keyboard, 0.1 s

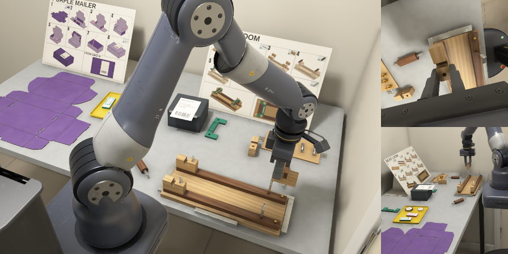R 244 663 628, 0 100 0, -38 0 -92, 22. Base. Camera 789, 1 64 77, 100 -2 0

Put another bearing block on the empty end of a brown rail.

> a2 f1 w1 x22
